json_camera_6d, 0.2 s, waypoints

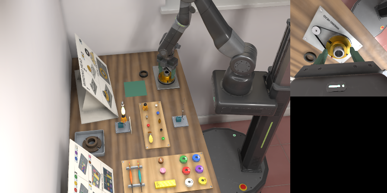R 122 -132 1903, 1 69 72, 79 44 -43, 74. Camera 1341, 0 -69 -72
{"arm": {"position": [0.122, -0.132, 1.903], "rotation": [0.612, -0.572, 0.545, 0.791, 0.438, -0.428], "gripper": 0.074}}

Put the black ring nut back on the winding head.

{"arm": {"position": [0.114, -0.152, 1.886], "rotation": [0.556, -0.602, 0.574, 0.831, 0.397, -0.389], "gripper": 0.074}}
